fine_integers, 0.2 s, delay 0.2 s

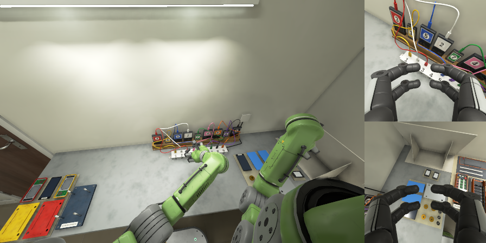R 356 -590 325, 16 -62 -77, -97 -26 1, 20, tips 18 -18 130, 18 18 130, -18 18 130, -18 -18 130. L 508 -135 169, 71 22 -67, 44 -88 18, 17, tips 18 17 131, 18 -16 130, -18 -17 130, -18 17 131. Base. Camera 114 -15 802, 71 -11 -69, -15 -99 0
35630,-58971,32471,20710,-15894,7493,2028,1838,-1824,13048,1842,1803,13024,-1842,1797,13015,-1842,-1794,13039,50775,-13498,16881,-27386,-7652,-12717,1706,1846,1658,13051,1842,-1648,13038,-1842,-1659,13039,-1842,1667,13079,0,0,0

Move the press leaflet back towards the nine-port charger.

35613,-58984,32466,20704,-15884,7494,2074,1836,-1820,13048,1842,1795,13030,-1842,1784,13015,-1842,-1786,13046,45110,-13473,14588,-26409,-7818,-10528,1693,1827,1719,13044,1842,-1713,13019,-1842,-1640,13015,-1842,1659,13086,3,-7,0
